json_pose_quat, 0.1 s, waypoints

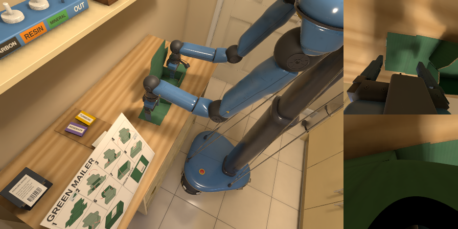R 524 -134 18, 1 0 -100, 4 -100 0, 6. L 507 200 50, 0 -6 -100, 4 -100 6, 94. Base. Camera 246 745 889, 15 -55 -82, -92 -38 9
{"right": {"position": [0.524, -0.134, 0.018], "rotation": [0.000, 1.000, 0.018, 0.007], "gripper": 0.006}, "left": {"position": [0.507, 0.200, 0.050], "rotation": [0.028, 0.999, 0.020, 0.000], "gripper": 0.094}, "base": [0.000, 0.000, 0.000]}

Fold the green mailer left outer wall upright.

{"right": {"position": [0.526, -0.133, 0.006], "rotation": [0.001, 1.000, 0.019, 0.003], "gripper": 0.000}, "left": {"position": [0.509, 0.206, 0.034], "rotation": [0.024, 0.999, 0.021, 0.001]}}
